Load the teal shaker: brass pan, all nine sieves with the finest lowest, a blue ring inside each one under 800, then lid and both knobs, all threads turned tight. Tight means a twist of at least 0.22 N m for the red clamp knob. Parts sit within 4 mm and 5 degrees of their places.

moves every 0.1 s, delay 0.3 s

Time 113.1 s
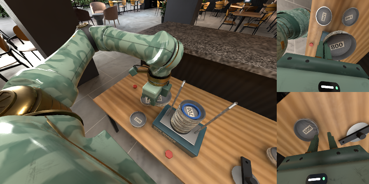C548 R664624257499600500416499445030e622549203 L517580301501600501558499581002e462527343

R499499500500500499500 L547497485500502499500
L545499502500502499500
L543500513500502499500
L537501517500502499500
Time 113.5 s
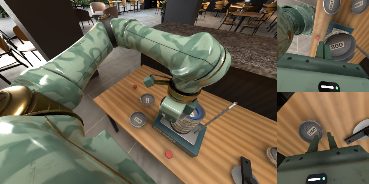C548 R666625258500600500414499449030e621549205 L532577287500600500561500579002e483524337

L529501516
L516500510
L506499504
hold
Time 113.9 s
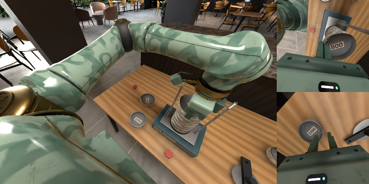C548 R666625258500600500414500449030e622549204 L549578292499600500563500577002e491527334

hold
R500509499 L498506498500500499500
R500519499 L497512497499500498500
R500525499 L498513498
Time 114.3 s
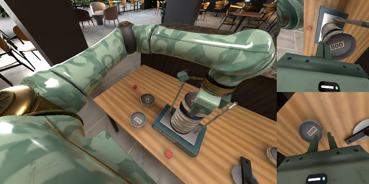C548 R666625258500600500414500449030e622549204 L551578294500600500563500577002e491527334

R501524500 L499509500
R501522499 L499508500
R500519499 L499508499
R499512500 L499505499
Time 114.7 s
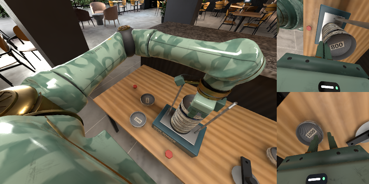C548 R666634258500600500414500449030e620555208 L551583293502600499563499577002e491531335

hold
R500500499
hold
hold
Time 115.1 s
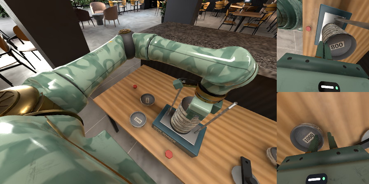C548 R666640258500600500414500449030e618558210 L551585293502600500563499577002e491533335

hold
R500499500500500500470 L499502500500500500515
hold
hold
L500499499
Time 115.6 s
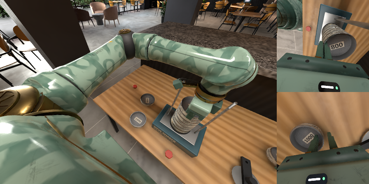C548 R666640257500600500414500449013e618558210 L551585293502600500563499577018e491533335

hold
hold
R499491500 L499492500e500499500
R498475500 L499480500
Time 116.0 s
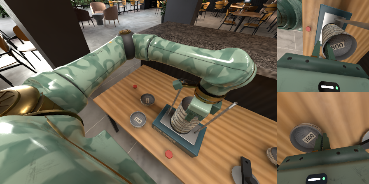C548 R666640257500600500414500449004e618558210 L551585293502600500563499577017e491533335

R489464498500499500500 L493474500500498500512
R473461496501498500500e513469465 L481477500500495500500
R459465494500496500500 L467488501500492500500
R452469493500495501500 L455500502500489501500
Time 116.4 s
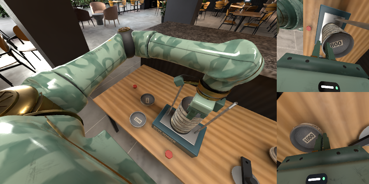C548 R665632257500600499414500448004e621552205 L550579293502600500563499578019e490529335

R449473493500495501500 L451513504500487501500
R450474493500496501500 L455524505500486501500
R450473494500496501500 L462533507499486501500
R450473494500495501500 L467540508499486501500e471529509
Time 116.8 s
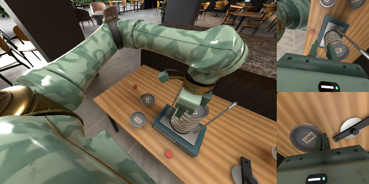C548 R644618254501600500418501443004e624542189 L532579294502600500548499587029e477525340

R449474493500495501500 L470543509500486501500
R449474493500495501500 L472543508500487501500
R450473493500495501500 L473543508500487501500
R450473494500495500500 L472544509500486501500
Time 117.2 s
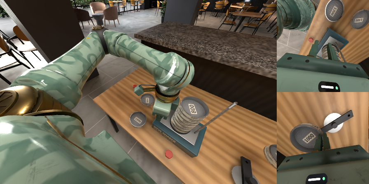C548 R626608252501600500421501438004e623537181 L520594297501600500532500595029e464536344

R449474494499495500500 L472544509501486500500
R449474495499495501500e500487509 L473542509501487500500
R448473497500495501500 L475538508500488500500
R449474500500496501500 L480530506500490500500
